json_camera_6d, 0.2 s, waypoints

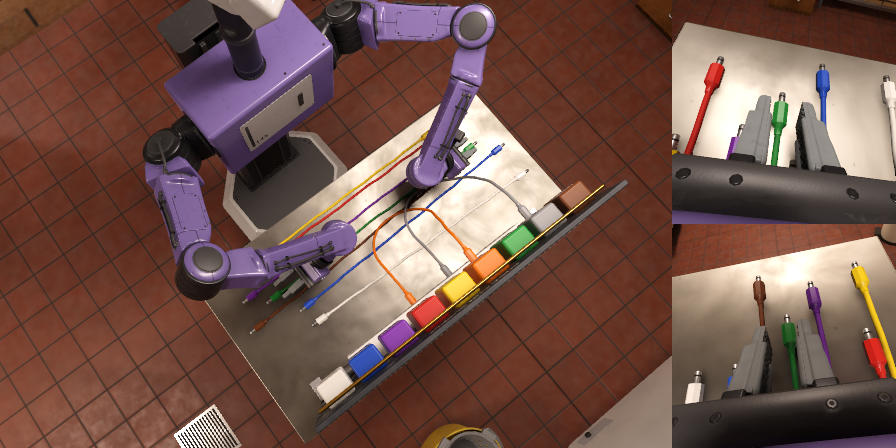R -130 159 1276, -65 61 46, -61 -77 17, 26. L 351 -205 1365, 65 -37 66, 61 77 -17, 26. Base. Camera 1345, -1 -21 -98
{"right": {"position": [-0.130, 0.159, 1.276], "rotation": [-0.455, 0.170, -0.874, -0.613, -0.772, 0.169], "gripper": 0.026}, "left": {"position": [0.351, -0.205, 1.365], "rotation": [0.447, -0.512, -0.734, 0.611, 0.774, -0.167], "gripper": 0.026}, "base": [0.000, 0.000, 0.000]}

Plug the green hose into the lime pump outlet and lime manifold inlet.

{"right": {"position": [-0.130, 0.158, 1.280], "rotation": [-0.459, 0.172, -0.872, -0.613, -0.771, 0.171], "gripper": 0.026}, "left": {"position": [0.350, -0.204, 1.369], "rotation": [0.450, -0.514, -0.730, 0.609, 0.775, -0.170], "gripper": 0.026}, "base": [0.000, 0.000, 0.000]}
